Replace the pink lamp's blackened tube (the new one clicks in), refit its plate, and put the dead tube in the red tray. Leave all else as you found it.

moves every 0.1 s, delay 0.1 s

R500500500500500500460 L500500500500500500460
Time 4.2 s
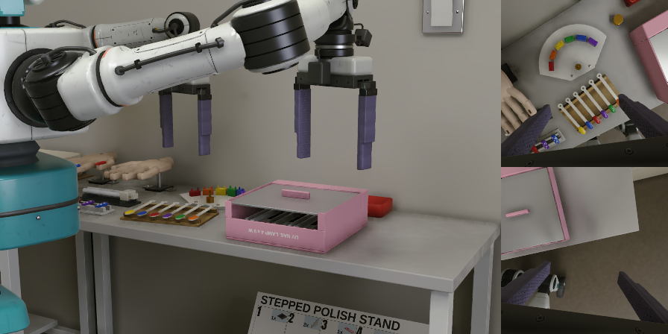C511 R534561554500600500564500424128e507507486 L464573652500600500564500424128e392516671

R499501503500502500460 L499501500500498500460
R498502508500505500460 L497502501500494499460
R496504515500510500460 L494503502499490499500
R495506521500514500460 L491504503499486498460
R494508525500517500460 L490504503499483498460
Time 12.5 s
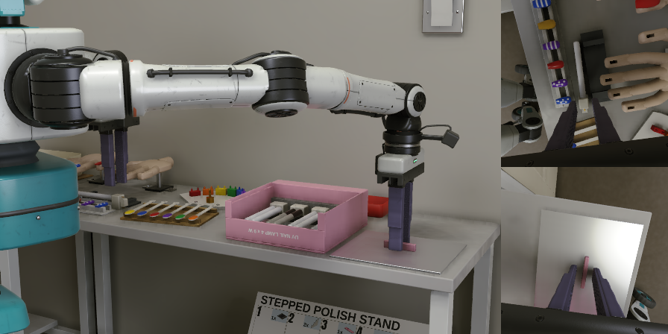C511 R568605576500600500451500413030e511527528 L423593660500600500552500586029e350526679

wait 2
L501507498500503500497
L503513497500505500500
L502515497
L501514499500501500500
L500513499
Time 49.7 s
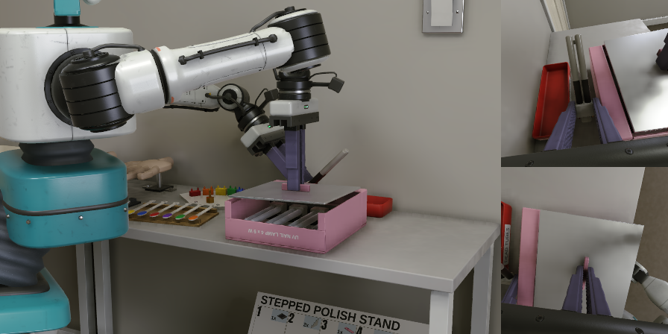C511 R522585606501600495452496412007e518511534 L532593644562571466451500413032e418540685

R500504503
R499502505
R499502503501500501500
R499504502503500501500
R500505501504500501500
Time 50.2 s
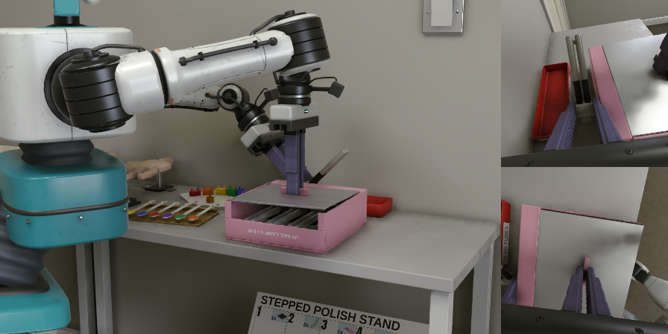C511 R522587606500600497452497412007e519512534 L532593644562571466451500413032e418539685

R500505501
R500503501501500500500
R500502501501500500523
hold
hold
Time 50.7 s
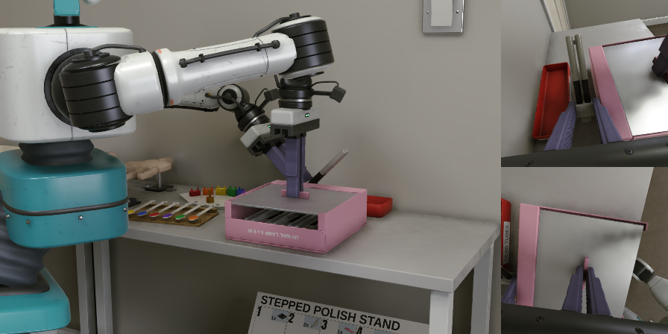C511 R522588606499600500452500412018e520513532 L532593644562571466451500413032e418540685

hold
hold
hold
R500491500500500500520 L503497505501500501500
R501480498 L506496510502499502500
R504470492e499482492 L507497510506499505500
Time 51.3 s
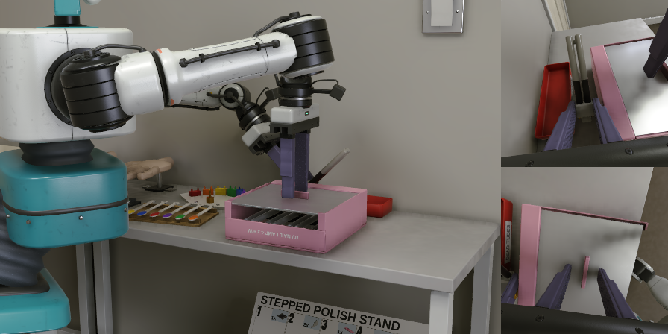C511 R522584606499600500452500412050e520511531 L533592647561572467452501412032e419539685

R508465484499500500530 L507501508510498508500
R512467476 L507503509513497511500
R514473472500500500500 L507504510514497513500
R512481476 L507503510514498513500
R507488484 L507503510514498513500
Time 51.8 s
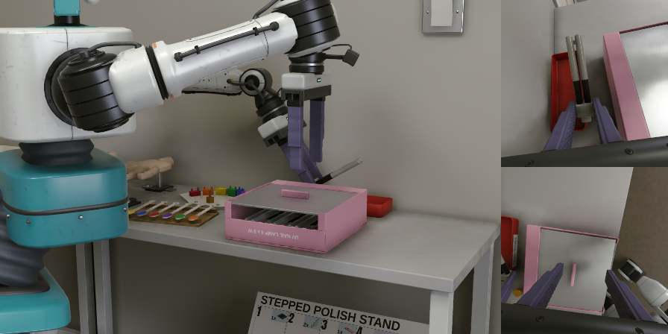C511 R528569595500600500452500412080e521503520 L537594651545588487454511412032e434531678

R503494493 L507502510515497513500
L507502510515497512500
L506502509515498512500
L505503509514498512500
L504503508513498511500
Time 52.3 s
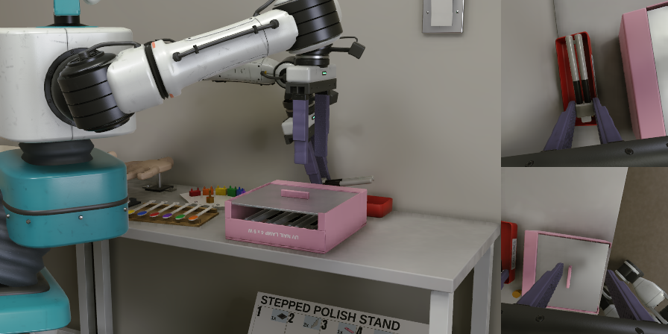C511 R528567593500600499452499412080e521503518 L541595657522596514454523414032e452525662

L503504506511498509500
L504510505507499505500
L505516505
L504519505500500500500
L502517503
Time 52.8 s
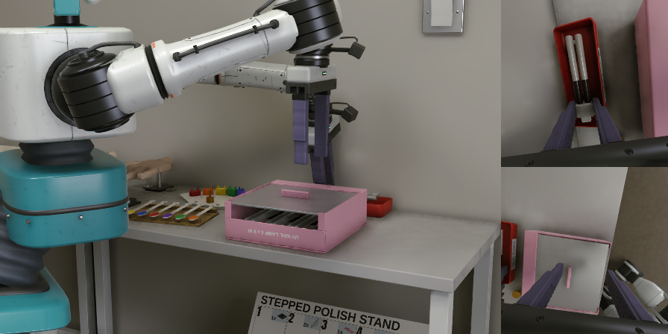C511 R528567593500600499452499412080e521503519 L543601660513596524453528416032e459528652

L501511501
L501504500500500500510
L500501500500500500505
hold
hold
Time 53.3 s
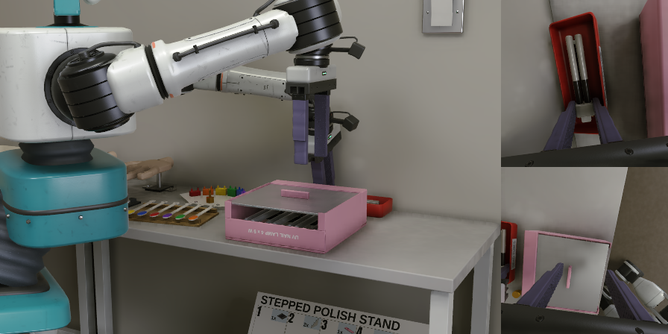C511 R528567593500600499452499412080e521503518 L543604660513596524453528416032e460529651

hold
hold
hold
hold
L499494498500500500503
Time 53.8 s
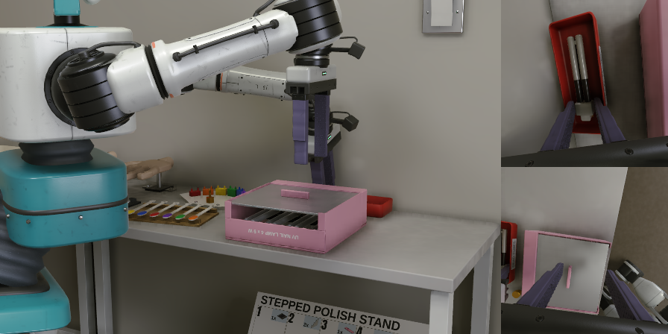C511 R528567593500600499452499412080e521503518 L543604660513596524453528416037e460529651

L498487497
L498482496
L497479495
L494473493
L491468491500500500520
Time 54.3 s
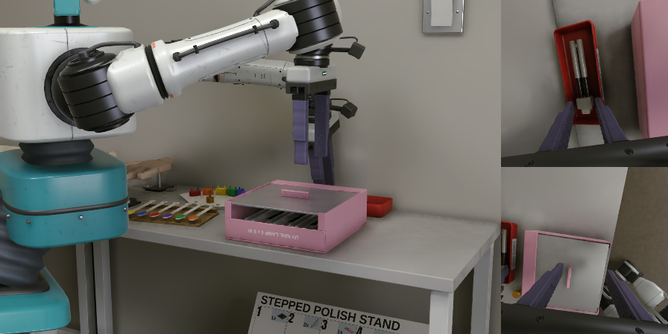C511 R529567593500600499452499412080e521503518 L541594658514596524453528416040e458524654

L488466490
L486469491
L488477493
L491485495
L495493497
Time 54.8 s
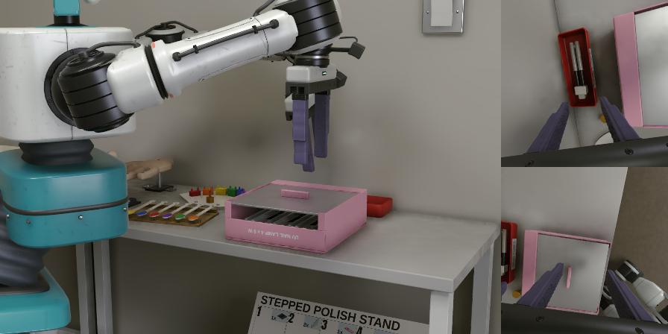C511 R528567593500600499452499412080e521503518 L535580653514596524453528416060e454516658

hold
hold
hold
hold
hold
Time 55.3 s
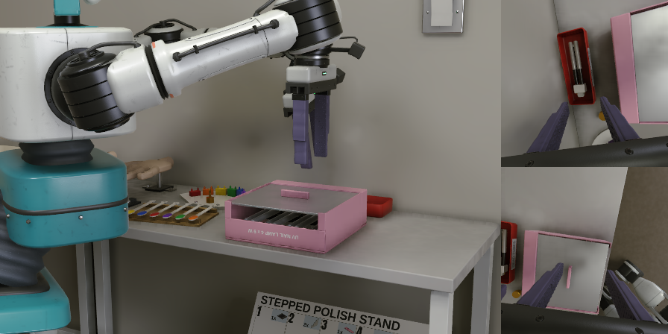C511 R528567593500600499452499412080e521503518 L535579653514596524453528416060e454515659

hold
hold
hold
hold
hold
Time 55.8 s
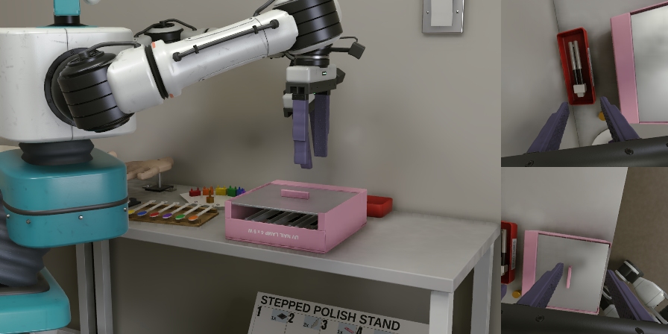C511 R528567593500600499452499412080e521503518 L535579653514596524453528416060e454515659

done
